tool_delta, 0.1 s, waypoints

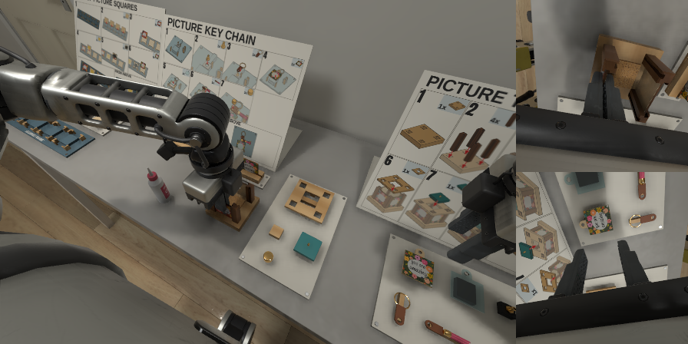R 294 320 139, -1 100 0, -49 0 -87, 40. L -73 407 255, 0 100 0, 50 0 87, 2. Base. Head 25 50. Camera 461, 0 77 64, 100 0 0

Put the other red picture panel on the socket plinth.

R500501500500500500500 L500500500499501500526 B500500500 E496499
